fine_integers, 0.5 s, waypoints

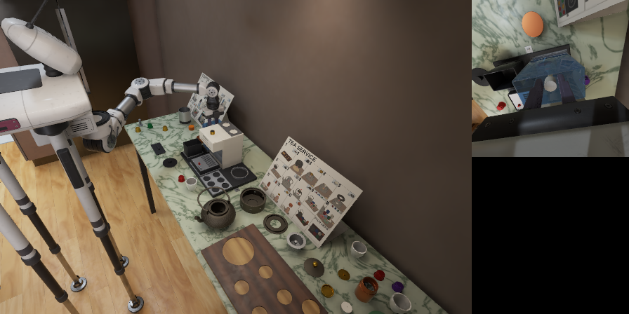R 814 34 162, 0 1 -100, 100 0 0, 30. Base. Camera 193 -1096 964, 45 64 -62, 84 -54 4
81444,3381,16180,-22188,-22149,-154,2984,0,0,0

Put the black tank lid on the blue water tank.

80807,3766,20919,-22383,-21978,-10,2984,-3,5,2
